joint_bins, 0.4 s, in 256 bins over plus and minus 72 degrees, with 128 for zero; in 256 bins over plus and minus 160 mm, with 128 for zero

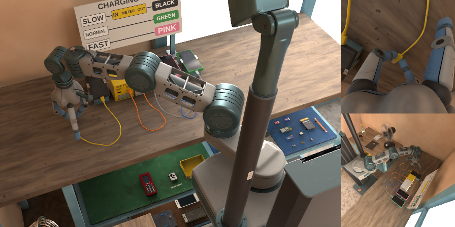R joints -21 -31 64 38 4 77 -37, 558 482 40, 2 0 -100, 9 100 0, 12, tips 0 -15 157, 114 0 146, 0 16 157, -116 0 144. Torso joints 582. Base. Camera -489 534 1123, 62 -26 -74, -38 -92 0

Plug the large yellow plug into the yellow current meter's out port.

140 104 104 160 172 114 124 0 128 128 128 127 128 128 128 128 128 130 128 130 128 128 128 128
